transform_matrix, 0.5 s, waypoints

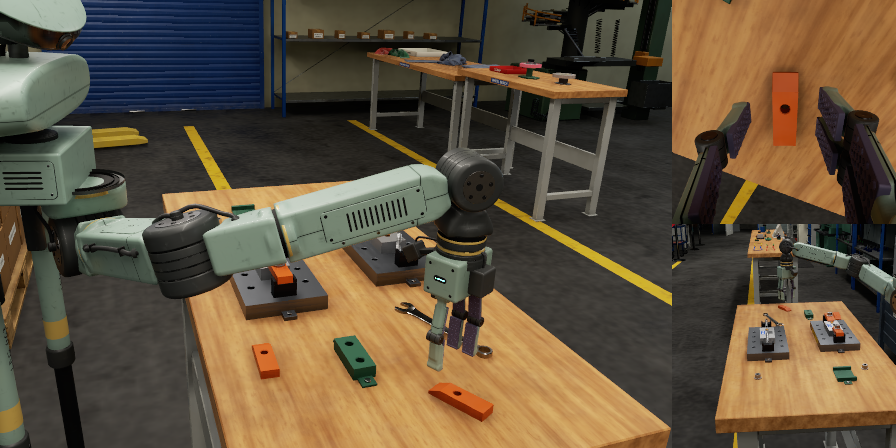R 769 -303 79, 0 0 -100, 78 63 0, 54. Base. Camera 498 -1016 540, 14 93 -35, 99 -13 3
matrix: -0.630 0.776 0.001 0.769 0.776 0.630 0.001 -0.303 0.000 0.002 -1.000 0.079; gripper: 0.054
base: 0.000 0.000 0.000

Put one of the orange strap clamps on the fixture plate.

matrix: -0.630 0.776 0.000 0.783 0.776 0.630 0.001 -0.317 0.000 0.000 -1.000 0.025; gripper: 0.044
